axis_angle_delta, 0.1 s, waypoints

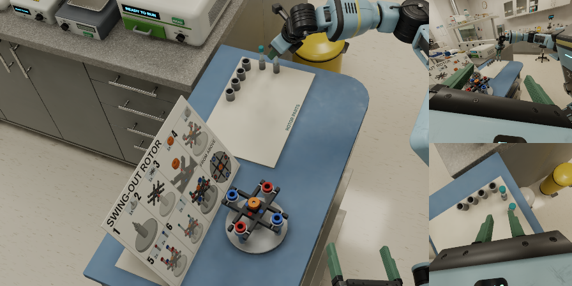R 516 -647 1040, 35 -34 -87, -70 -71 -1, 32. L 425 116 1226, 6 -100 -7, -93 -3 -37, 110. Base. Camera 616 591 2296, 7 -59 -81, -99 4 -11

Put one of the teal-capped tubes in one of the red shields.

right position: -0.4 -2.8 -0.1; rotation: 0.00 0.00 -1.00 3.5
left position: 0.0 0.0 0.0
base: 0.0 0.0 0.0
